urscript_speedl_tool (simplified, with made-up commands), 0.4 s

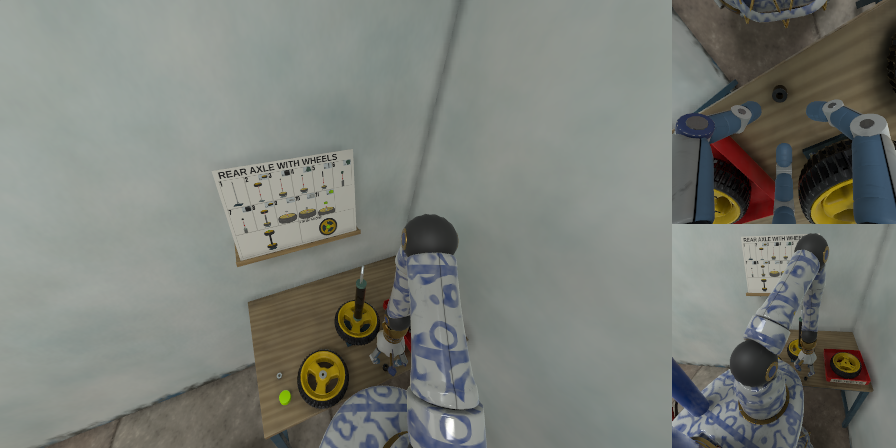R 175 873 352, 0 100 -1, -79 1 62, 51, tips 0 -34 147, 29 17 147, -29 17 147. Base. Camera 1572, 0 63 78, 100 0 0

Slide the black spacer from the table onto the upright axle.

speedl(in_tool([0.006, -0.020, 0.063, 0.00, 0.00, 0.00]), a=5)
rq_move(164)
set_thumb([0.000, 0.000, 0.000])
set_index([0.000, 0.000, 0.000])
set_middle([0.000, 0.000, 0.000])
set_base([0.000, 0.000, 0.000])
